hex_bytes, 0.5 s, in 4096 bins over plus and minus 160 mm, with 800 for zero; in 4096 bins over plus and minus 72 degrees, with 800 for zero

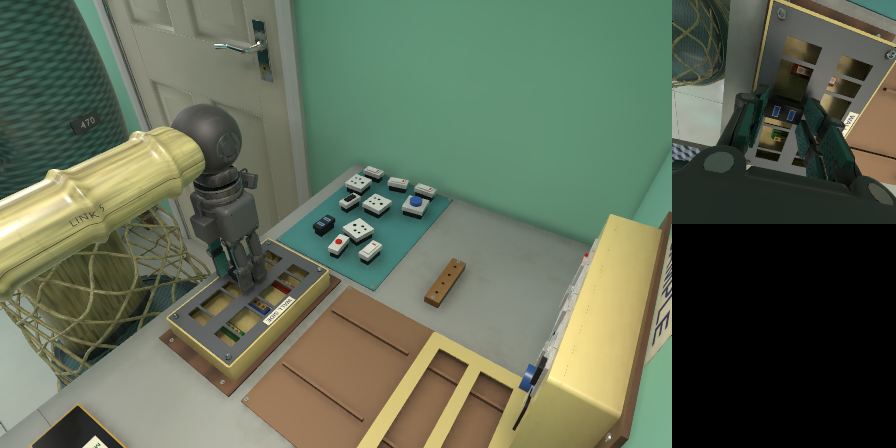R -174 470 462, 0 100 0, 80 0 -60, 43. Camera 1321, -2 64 77, 100 4 0

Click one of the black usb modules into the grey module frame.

7FE7FE91F800800800B43
